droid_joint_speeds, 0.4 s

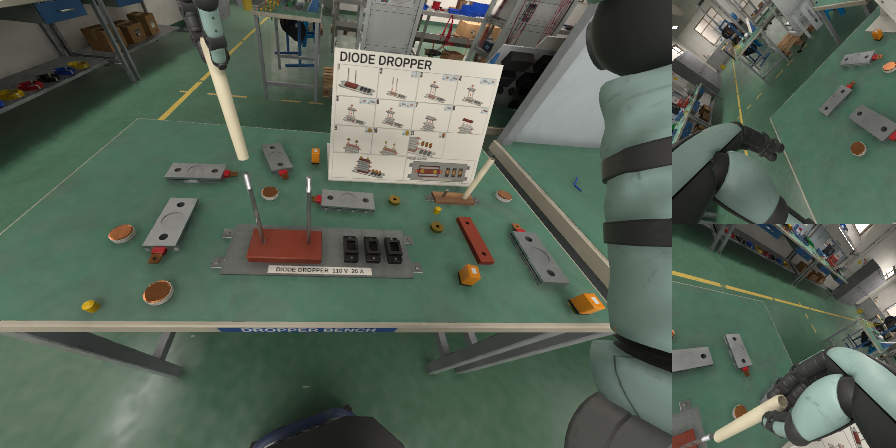R joints 140 49 -71 90 129 -110 96, 517 2 328, 0 0 -100, 97 25 0, 5, tips 13 29 104, 20 50 105, 5 44 105. L joints 120 107 -57 102 143 -111 55, 467 373 323, 0 0 -100, -98 20 0, 81, tips 13 10 103, 18 -89 104, 3 -90 105. Torso joints 118. Base. Camera 236 -26 394, 60 -26 -76, -29 -95 9

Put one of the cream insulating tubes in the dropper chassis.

[-0.05, 0.05, 0.02, 0.12, -0.09, 0.08, 0.04, 1.00, 0.000, 0.000, 0.000, 0.000, 0.000, 0.000, 0.000, 0.000, 0.000, 0.00, 0.00, 0.00, 0.00, 0.00, 0.00, 0.00, 0.00, 0.000, 0.000, 0.000, 0.000, 0.000, 0.000, 0.000, 0.000, 0.000, 0.000, 0.000, 0.000, 0.000]
